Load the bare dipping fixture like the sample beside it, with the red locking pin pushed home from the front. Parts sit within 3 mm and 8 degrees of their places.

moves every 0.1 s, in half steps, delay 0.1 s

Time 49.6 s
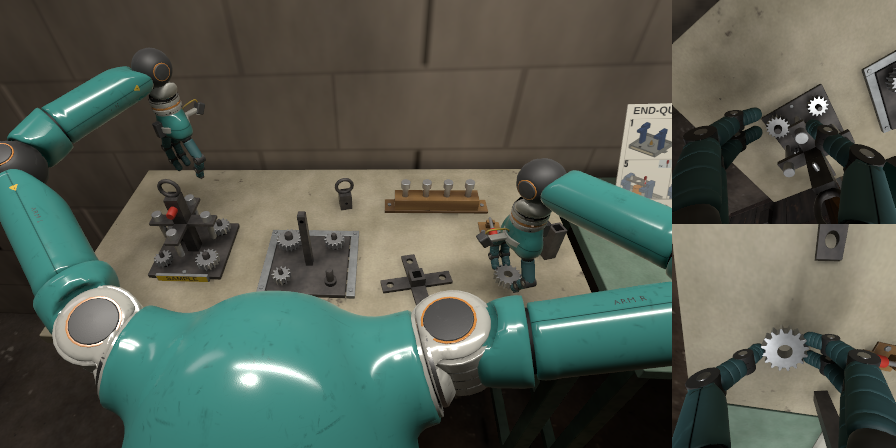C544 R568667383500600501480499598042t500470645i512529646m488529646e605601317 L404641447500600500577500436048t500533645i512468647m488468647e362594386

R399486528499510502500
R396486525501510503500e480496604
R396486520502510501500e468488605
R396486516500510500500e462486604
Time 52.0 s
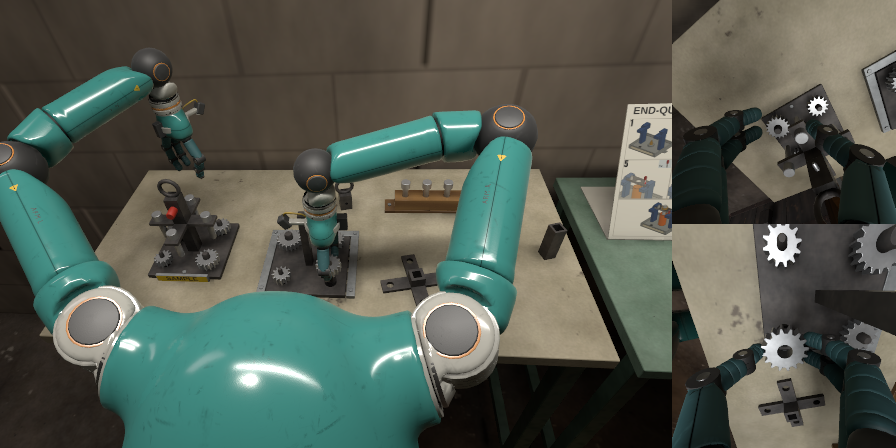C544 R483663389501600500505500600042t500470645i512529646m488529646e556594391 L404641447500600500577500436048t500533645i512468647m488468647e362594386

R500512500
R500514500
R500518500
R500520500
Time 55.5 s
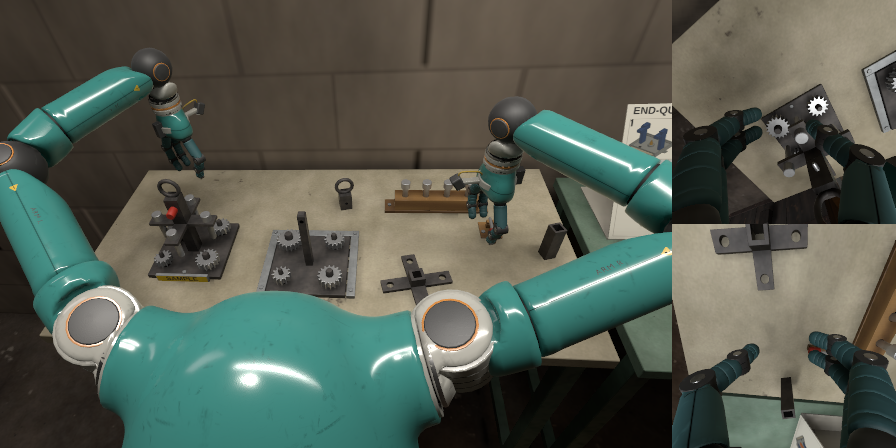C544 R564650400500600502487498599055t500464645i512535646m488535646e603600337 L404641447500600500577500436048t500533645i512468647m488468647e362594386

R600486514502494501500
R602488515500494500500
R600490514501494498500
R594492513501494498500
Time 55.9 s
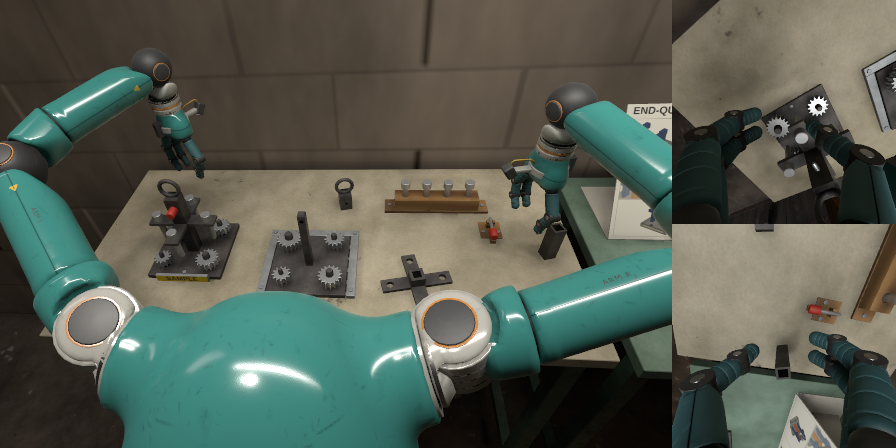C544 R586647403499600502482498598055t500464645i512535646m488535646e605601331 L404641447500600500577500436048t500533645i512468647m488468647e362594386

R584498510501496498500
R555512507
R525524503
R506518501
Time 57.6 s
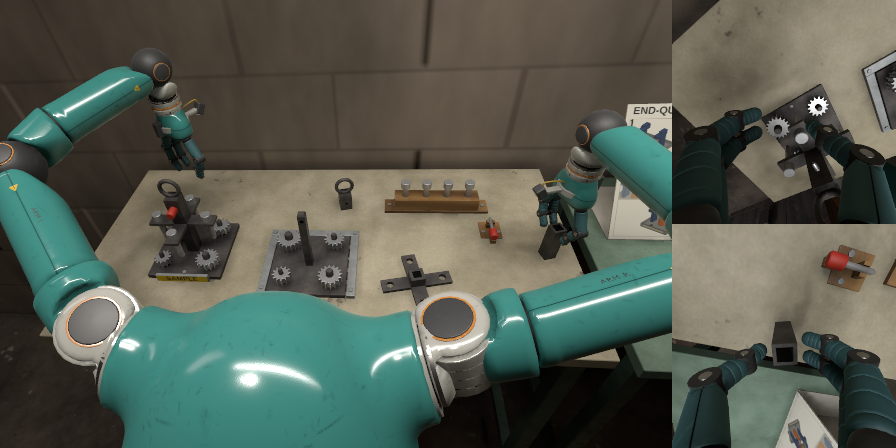C544 R600661404500600502479498598038t500473645i512527646m488528646e605602328 L404641447500600500577500436048t500533645i512468647m488468647e362594386

Rt500503500i500497500m500496500
Rt500503501i500497501
Rm500496501
Rt500504500i500496500m500496500
Rt500505500i500495500m500495500
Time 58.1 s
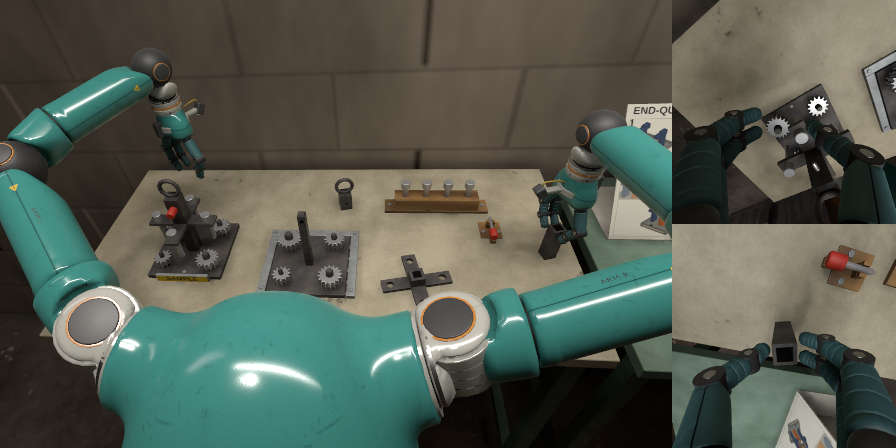C544 R600661404500600502479498598031t500476645i512524647m488523647e605602328 L404641447500600500577500436048t500533645i512468647m488468647e362594386

Rt500505500i500495500m500495500
Rt500504500i500495500m500495500
Rt500501500i500499500m500499500
Rt500509497i500494498m500493498
Rt500517493i500487495m500487495
R498498499t500523489i500482493m500482493
R488482501m500482493
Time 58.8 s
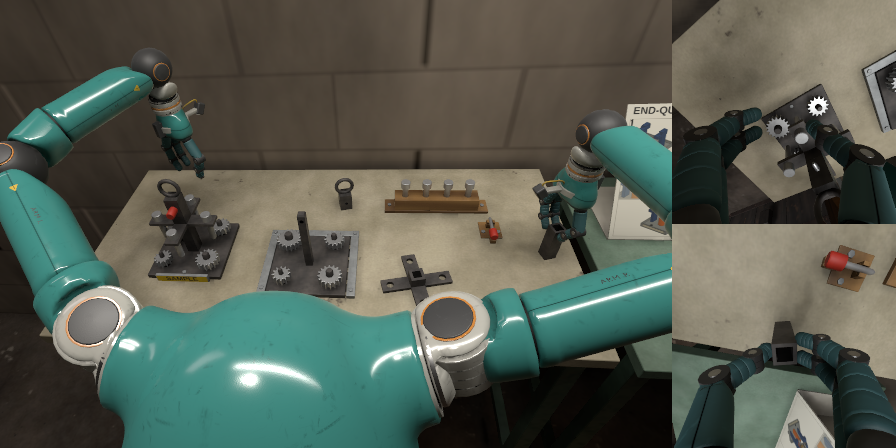C544 R600661404500600502479498598022t500481645i512519646m488519647e605602328 L404641447500600500577500436048t500533645i512468647m488468647e362594386

R475462501t500523490i500482494m500481493
R444456501500502500500t500522490i500482493
R415456500500504500500
R398460499500506500500
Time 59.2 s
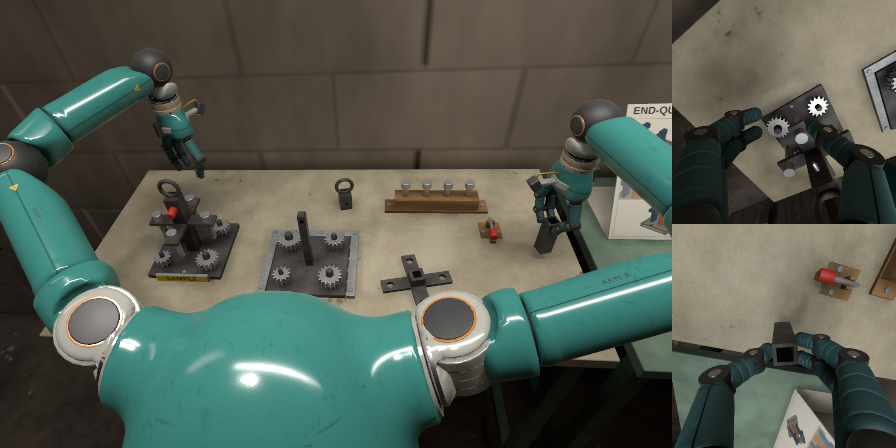C544 R594655404500600502480498598020t500482645i512519646m488519647e605602329 L404641447500600500577500436048t500533645i512468647m488468647e362594386

R396462498500506500500
R395464499499506502500e490488538
R395464499499508502500e486482547
R394462499500508500500
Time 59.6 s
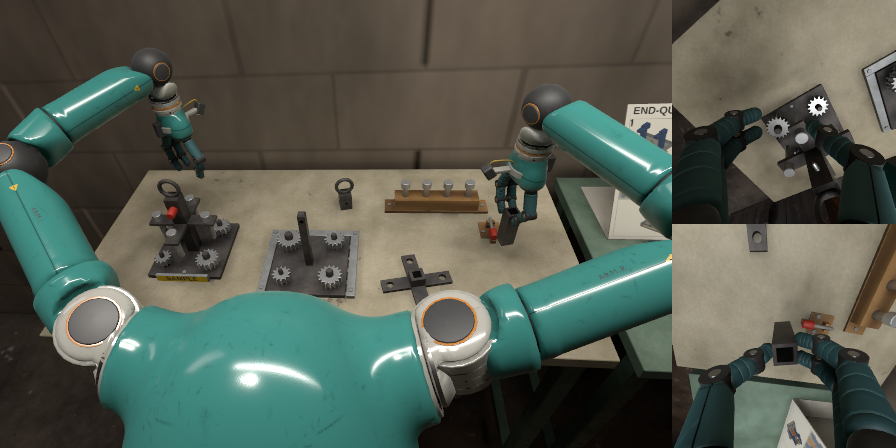C544 R572647404500600502484498599020t500482645i512519646m488519647e604600336 L404641447500600500577500436048t500533645i512468647m488468647e362594386

R394464499499508502500
R395464499499508502500
R395464499499508502500e466476564
R395464499499508502500e460470563
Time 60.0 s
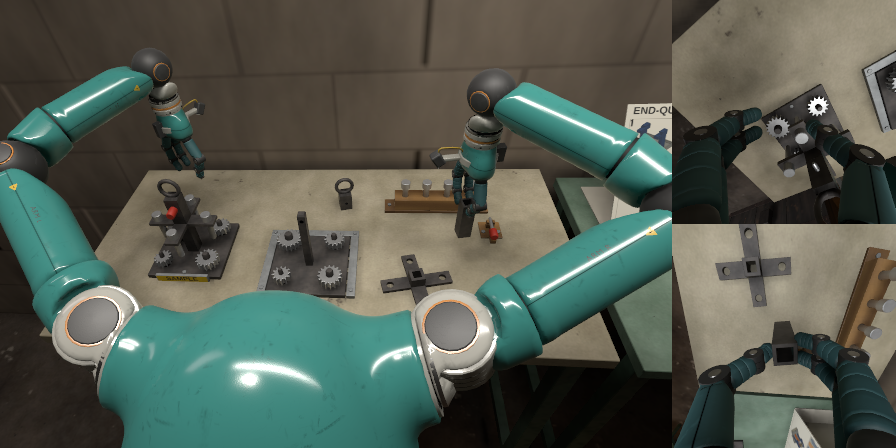C544 R549640404500600502490498599020t500482645i512519646m488519647e599596349 L404641447500600500577500436048t500533645i512468647m488468647e362594386

R394464499500508500500e452468565
R395464499500506500500e445468566
R395464499499506502500e437468565
R395464499501508503500e430466559
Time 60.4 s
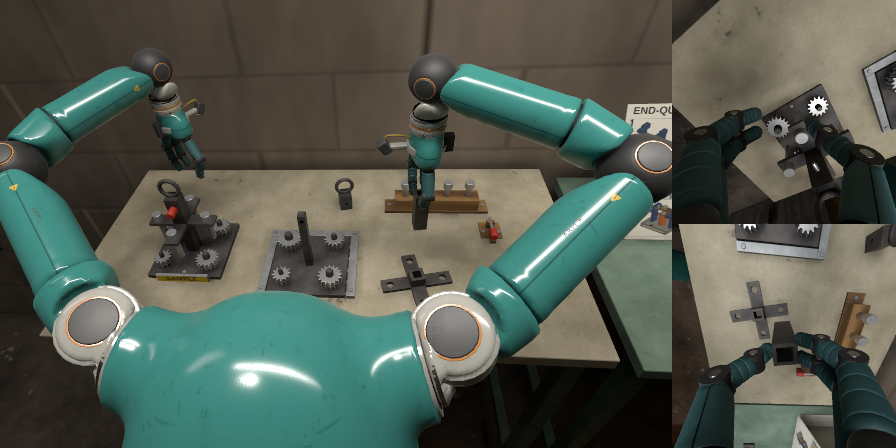C544 R527632403501600502495498600020t500482645i512519646m488519647e588589363 L404641447500600500577500436048t500533645i512468647m488468647e362594386

R394464499502508501500e424464554
R394464499500508500500e420464549
R395464499499506502500e414464542
R396464498499506502500
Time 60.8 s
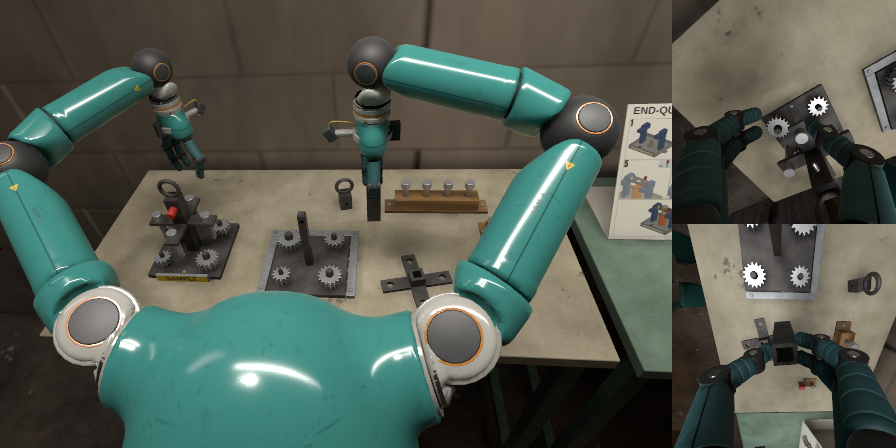C544 R504625403501600502501498600020t500482645i512519646m488519647e571582375 L404641447500600500577500436048t500533645i512468647m488468647e362594386

R398464499500506500500
R398466499502506501500
R405474498501506503500
R431492499
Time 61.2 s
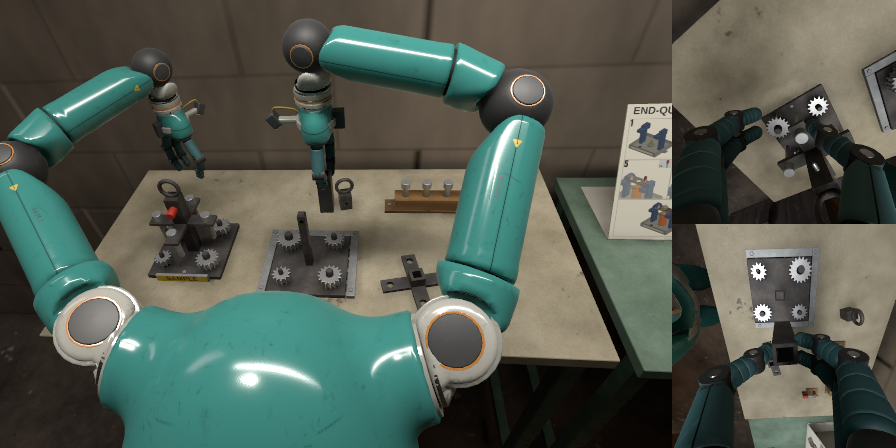C544 R481617403501600502506498600020t500482645i512519646m488519647e551575382 L404641447500600500577500436048t500533645i512468647m488468647e362594386

R460510500e466494505
R484512501500500500500
hold
hold
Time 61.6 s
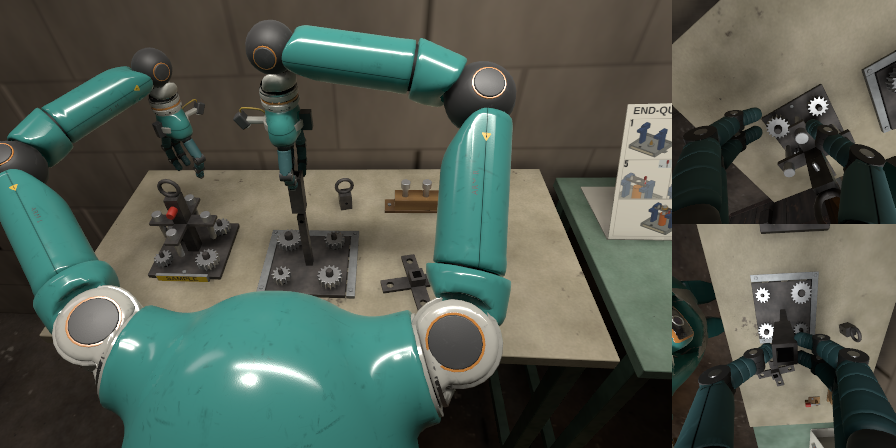C544 R471618403500600502508498600020t500482645i512519646m488519647e542573384 L404641447500600500577500436048t500533645i512468647m488468647e362594386

R502506501502500501500
R502512501504500500500
R502514501
R502514501
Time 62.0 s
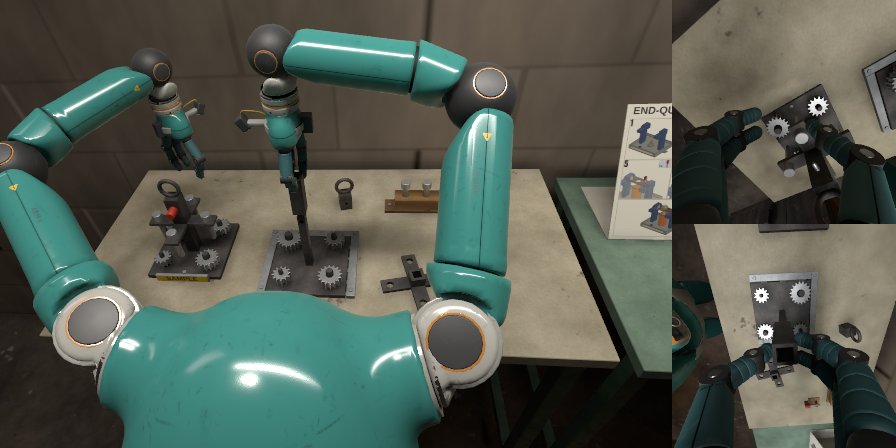C544 R471619403500600504508496600020t500482645i512519646m488519647e543574384 L404641447500600500577500436048t500533645i512468647m488468647e362594386

R500514500
R500518500
R500530500
R500542500
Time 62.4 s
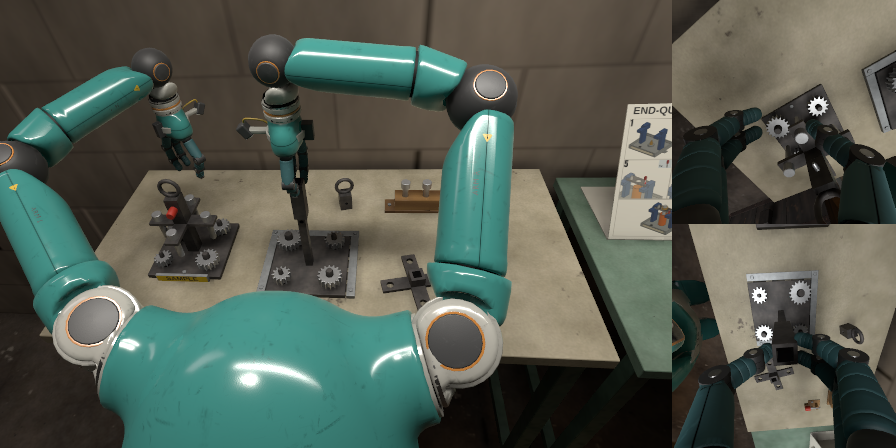C544 R471623403500600504508496600020t500482645i512519646m488519647e543575385 L404641447500600500577500436048t500533645i512468647m488468647e362594386

R500550500
R500552500
R500552500
R500552500e503514508
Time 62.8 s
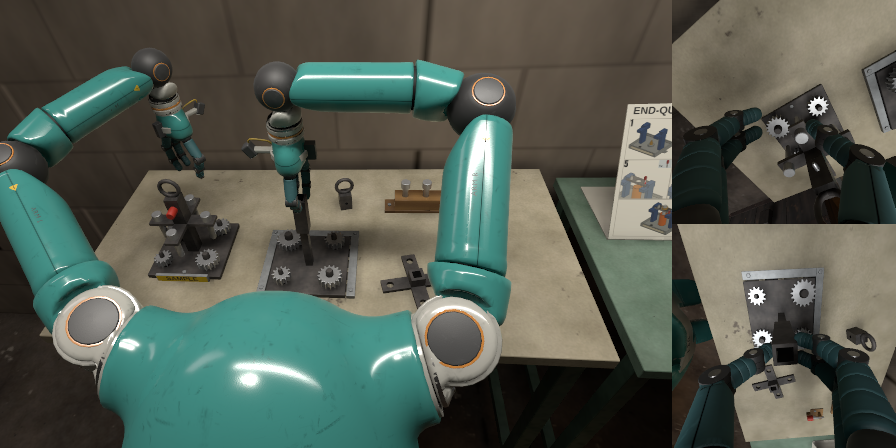C544 R471633403500600504508496600020t500482645i512519646m488519647e544580388 L404641447500600500577500436048t500533645i512468647m488468647e362594386

R500554500
R500554500
R500554500
R500552500
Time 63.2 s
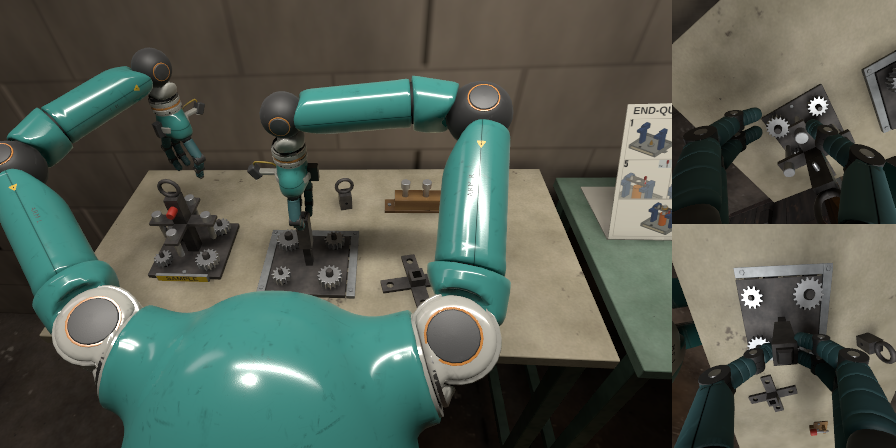C544 R471645403500600504508496600020t500482645i512519646m488519647e545584390 L404641447500600500577500436048t500533645i512468647m488468647e362594386

R500548500
R500542500
R500532500
R500518500
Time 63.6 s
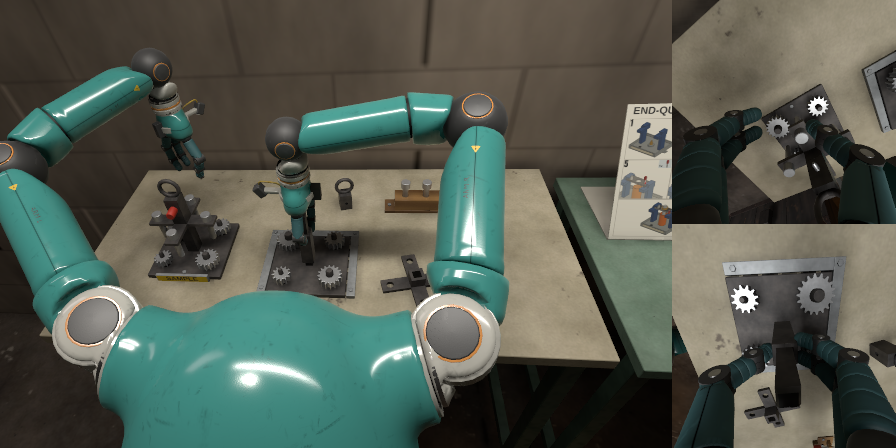C544 R471656403500600504508496600020t500482645i512519646m488519647e545589393 L404641447500600500577500436048t500533645i512468647m488468647e362594386

R500508500
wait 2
Rt500511496i500491497m500490497
Rt500501500i500499500m500499500
Rt500499500i500501500m500501500
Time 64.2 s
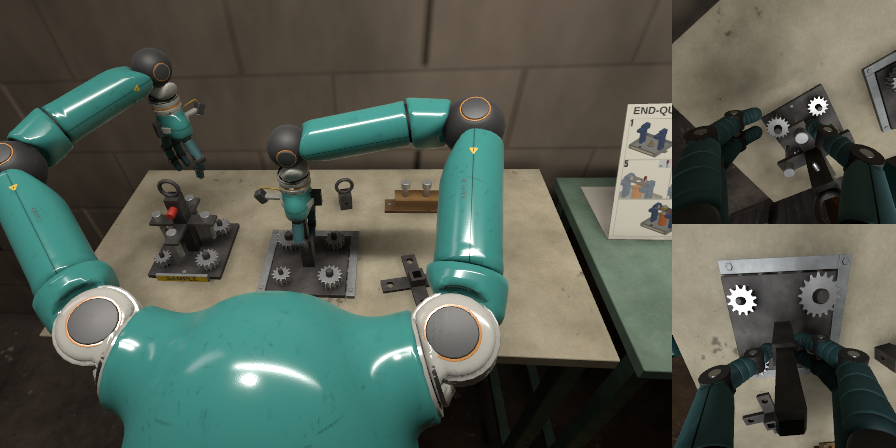C544 R471658403500600504508496600020t500482645i512519646m488519647e545590393 L404641447500600500577500436048t500533645i512468647m488468647e362594386

R502500501t500498500i500503500m500503500
R500500500t500497500i500504500m500504500
R500496500t500492500i500508500m500508500
R500478500t500491500
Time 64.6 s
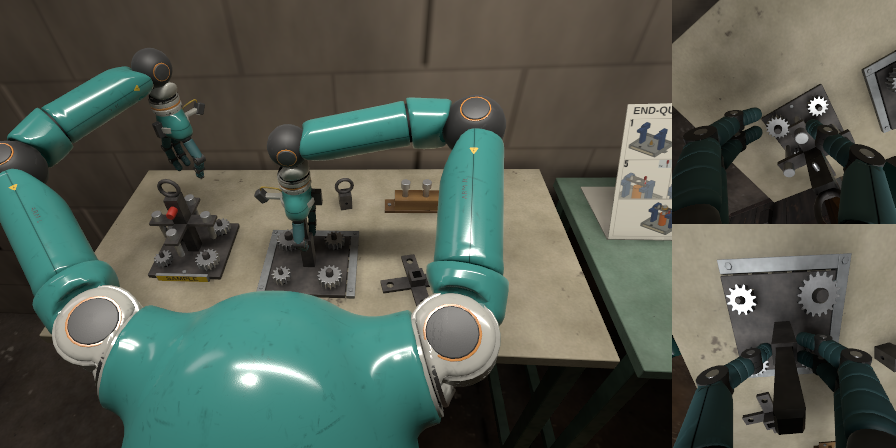C544 R471658403500600504508496600026t500479645i512522647m488522647e545590393 L404641447500600500577500436048t500533645i512468647m488468647e362594386

R500458500t500493500e502474487
R500442500i500502500
R500434500
R500430500
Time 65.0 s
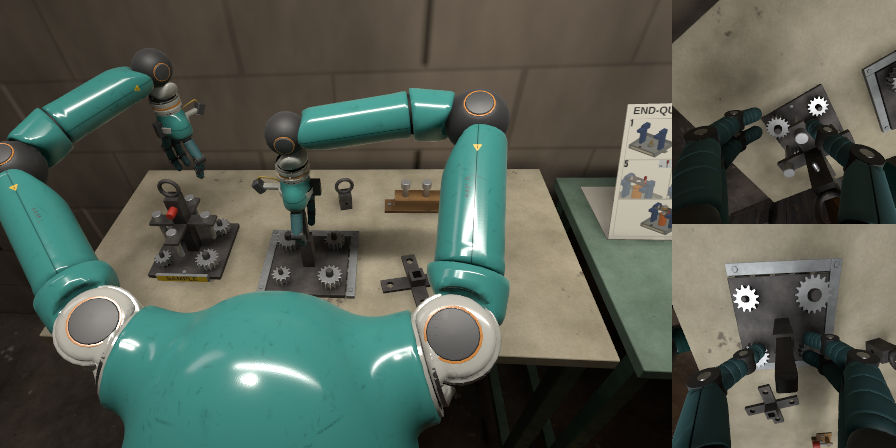C544 R471651403500600504508496600041t500470645i512529647m488528647e545586391 L404641447500600500577500436048t500533645i512468647m488468647e362594386

R508434497
R538456490500498500500
R571484482500494500500
R589510477498492499500e587508469
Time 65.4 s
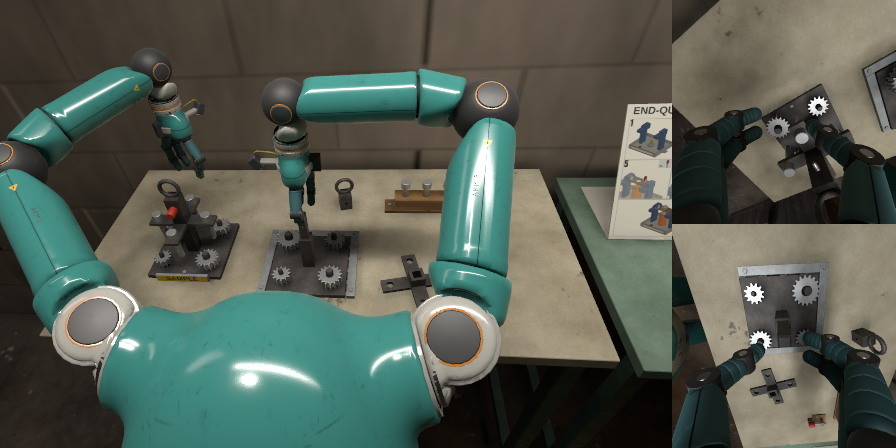C544 R474637402500600504507496600042t500470645i512529647m488529647e548581388 L404641447500600500577500436048t500533645i512468647m488468647e362594386

R594528477498490499500e588516466
R594534477498490499500e593524461
R594534477498488499500e588528457
R597536476498488499500e587530447
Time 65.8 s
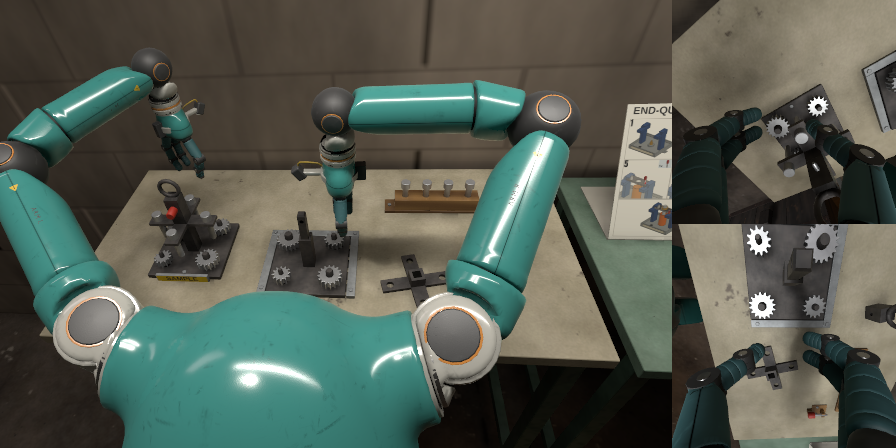C544 R494642397500600504500496600042t500470645i512529647m488529647e568585380 L404641447500600500577500436048t500533645i512468647m488468647e362594386

R597536476498490499500e584530439
R595536476498490499500
R592538476498490499500
R579548481498492499500
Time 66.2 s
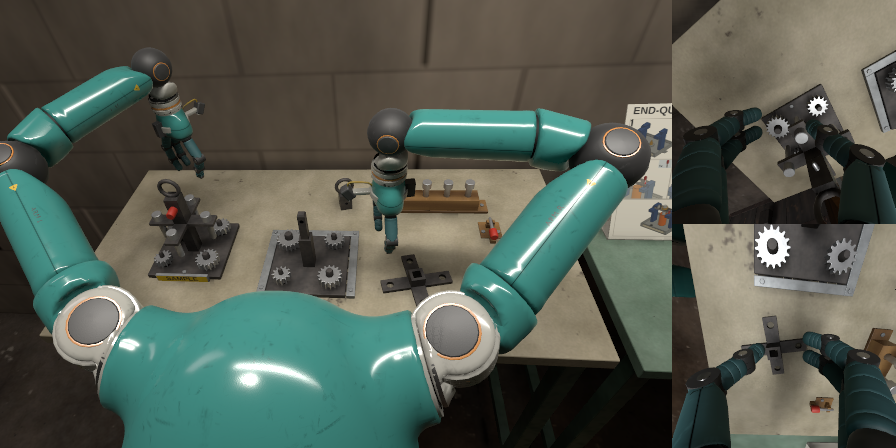C544 R515649392499600503492497600042t500470645i512529647m488529647e586591367 L404641447500600500577500436048t500533645i512468647m488468647e362594386

R560556487498494499500
R533554492
R511542496
R500522500
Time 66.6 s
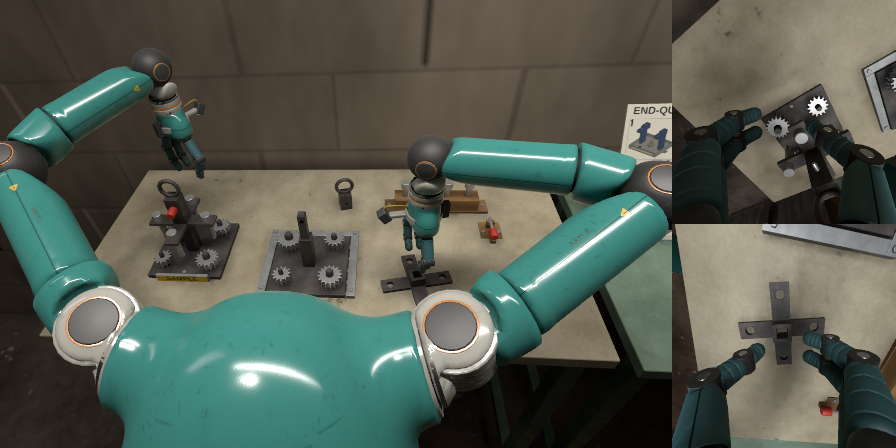C544 R528661389499600501487499599042t500470645i512529647m488529647e596598356 L404641447500600500577500436048t500533645i512468647m488468647e362594386

hold
hold
R500500500
hold
R500510500501498498500
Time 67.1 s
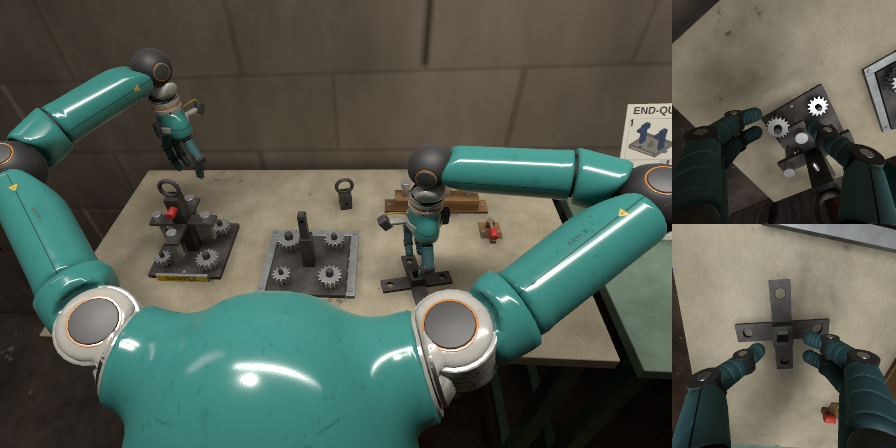C544 R528663389499600501487499599042t500470645i512529647m488529647e596599357 L404641447500600500577500436048t500533645i512468647m488468647e362594386

R498524499
R499536497
R501542498
R500538500
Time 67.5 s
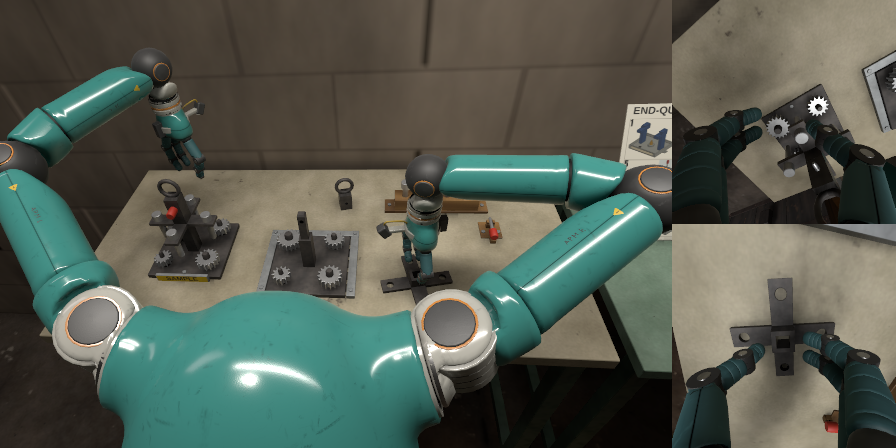C544 R528669389500600502486498599042t500470645i512529647m488529647e596600358 L404641447500600500577500436048t500533645i512468647m488468647e362594386

R500530500e496506507
R498518499e498500504
hold
R500502500
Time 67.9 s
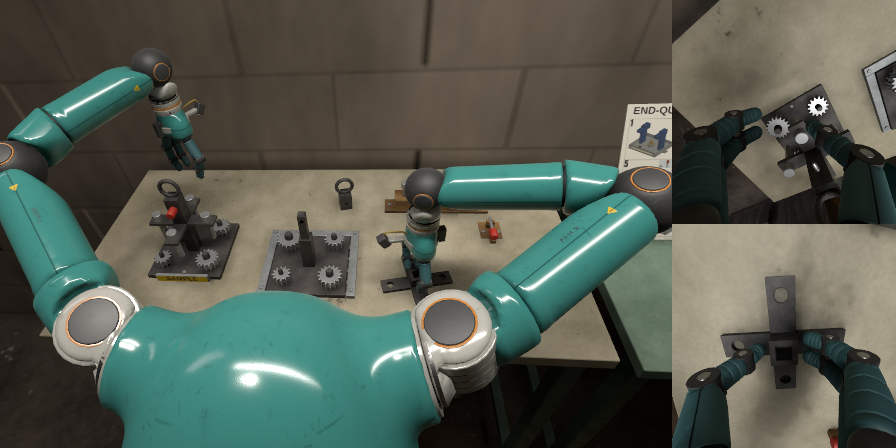C544 R528675388500600502486498599042t500470645i512529647m488529647e596602359 L404641447500600500577500436048t500533645i512468647m488468647e362594386

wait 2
Rt500505500i500495500m500494500
hold
Ri500495500
Rt500505500i500495500m500494500
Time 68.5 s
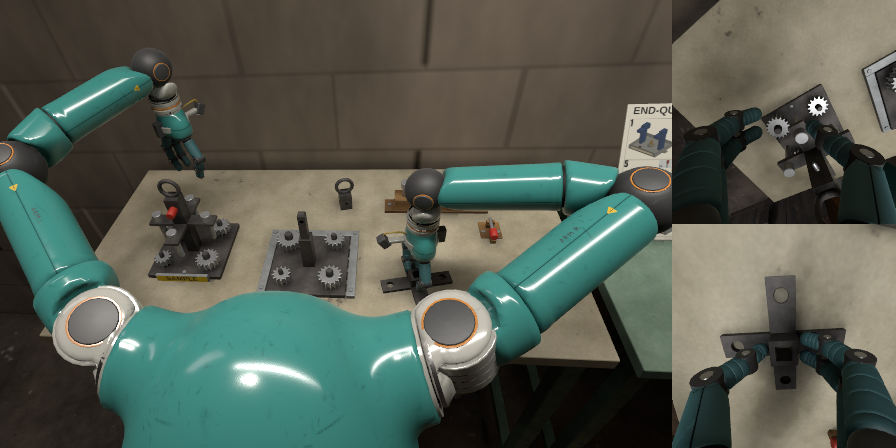C544 R528675388500600502486498599034t500474645i512525647m488524647e596602359 L404641447500600500577500436048t500533645i512468647m488468647e362594386

Rt500504500i500495500m500494500
Rt500504500i500495500m500494500
Rt500501500i500499500m500498499
Rt500509497i500493498m500492497
Rt500518493i500487495m500486494
Rt500524490i500482493m500481493
R500488500
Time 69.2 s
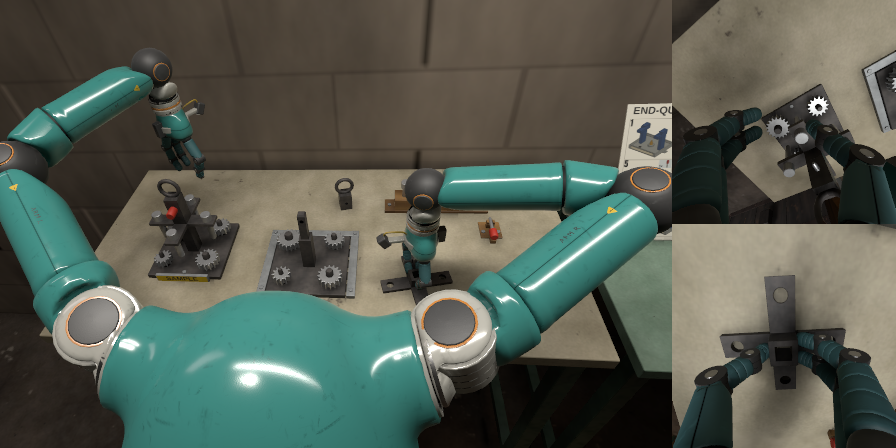C544 R528675389500600502486498599025t500478645i512520646m488520647e596602359 L404641447500600500577500436048t500533645i512468647m488468647e362594386

R500468500m500481493
R497442501500502500500
R494418499500504500500
R489402499500504500500
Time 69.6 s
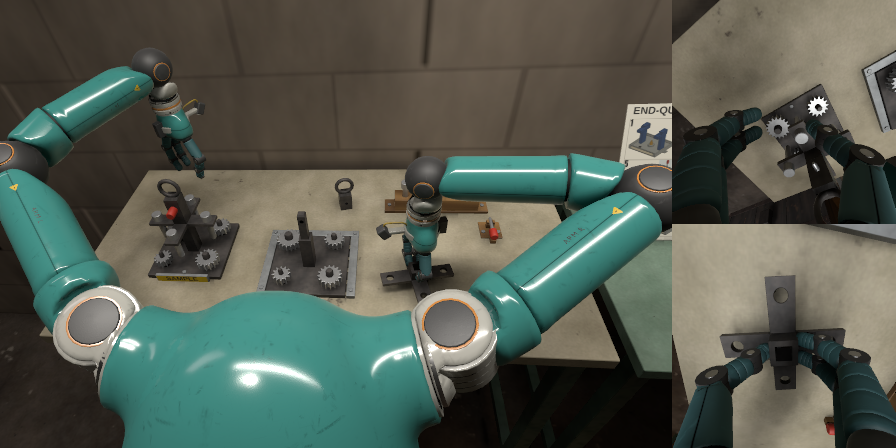C544 R528667389500600501487499599024t500479645i512520646m488520646e596600358 L404641447500600500577500436048t500533645i512468647m488468647e362594386

R483400498500506500500
R470404497500508500500e476460513
R457408497500508500500e465456525
R439422497500506500500e454456540
